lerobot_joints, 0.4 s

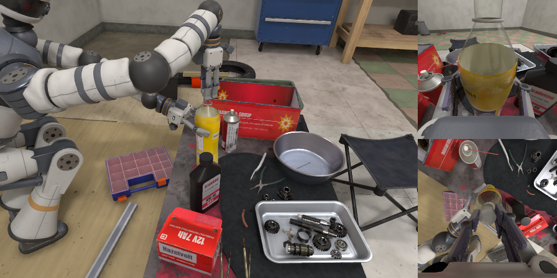R joints 154 46 91 71 -83 -105 -144, 587 -325 548, 0 0 -100, -18 -98 0, 31. L joints 120 -21 75 49 -13 14 -80, 594 -335 413, 50 -83 -26, -85 -52 0, 75. Torso joints 19. Camera 71 -919 955, 53 59 -61, 76 -65 3
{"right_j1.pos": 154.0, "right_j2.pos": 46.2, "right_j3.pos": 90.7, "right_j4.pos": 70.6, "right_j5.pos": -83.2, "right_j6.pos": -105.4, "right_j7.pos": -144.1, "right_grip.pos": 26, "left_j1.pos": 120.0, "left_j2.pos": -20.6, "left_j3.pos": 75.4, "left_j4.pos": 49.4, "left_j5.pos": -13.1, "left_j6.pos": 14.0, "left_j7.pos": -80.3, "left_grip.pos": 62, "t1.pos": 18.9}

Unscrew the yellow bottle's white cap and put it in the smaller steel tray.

{"right_j1.pos": 155.0, "right_j2.pos": 48.2, "right_j3.pos": 90.2, "right_j4.pos": 70.4, "right_j5.pos": -83.7, "right_j6.pos": -105.7, "right_j7.pos": -145.3, "right_grip.pos": 1, "left_j1.pos": 120.1, "left_j2.pos": -20.5, "left_j3.pos": 75.4, "left_j4.pos": 49.7, "left_j5.pos": -13.1, "left_j6.pos": 14.2, "left_j7.pos": -80.3, "left_grip.pos": 58, "t1.pos": 18.9}
